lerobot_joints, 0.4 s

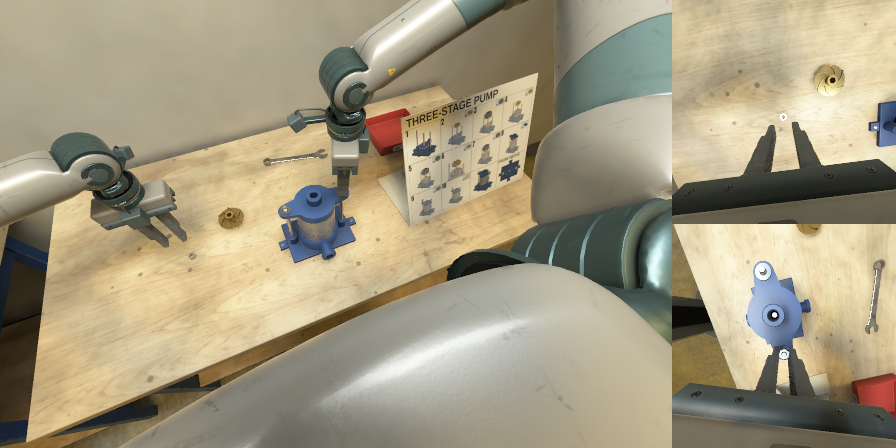R joints 111 45 -127 131 -94 64 -160, 456 -230 180, 0 0 -100, 89 -46 0, 16. L joints 78 38 -94 108 78 -82 66, 559 169 108, 0 0 -100, -10 -100 0, 30. Torso joints 841. Base. Head -28 60. Camera 115 -32 689, 44 -24 -86, -47 -88 0
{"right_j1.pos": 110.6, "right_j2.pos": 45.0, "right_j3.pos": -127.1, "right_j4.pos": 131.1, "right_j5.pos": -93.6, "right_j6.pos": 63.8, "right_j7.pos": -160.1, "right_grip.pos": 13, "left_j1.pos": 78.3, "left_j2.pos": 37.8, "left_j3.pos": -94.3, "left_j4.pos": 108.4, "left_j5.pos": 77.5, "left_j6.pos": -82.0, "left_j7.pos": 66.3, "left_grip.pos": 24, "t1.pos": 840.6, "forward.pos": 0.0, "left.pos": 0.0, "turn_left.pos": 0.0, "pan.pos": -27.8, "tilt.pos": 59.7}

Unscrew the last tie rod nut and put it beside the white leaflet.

{"right_j1.pos": 104.5, "right_j2.pos": 47.6, "right_j3.pos": -118.9, "right_j4.pos": 131.2, "right_j5.pos": -95.1, "right_j6.pos": 70.0, "right_j7.pos": -119.4, "right_grip.pos": 24, "left_j1.pos": 78.4, "left_j2.pos": 37.8, "left_j3.pos": -94.3, "left_j4.pos": 108.4, "left_j5.pos": 77.5, "left_j6.pos": -82.0, "left_j7.pos": 66.3, "left_grip.pos": 24, "t1.pos": 840.6, "forward.pos": 0.0, "left.pos": 0.0, "turn_left.pos": 0.0, "pan.pos": -27.7, "tilt.pos": 59.6}
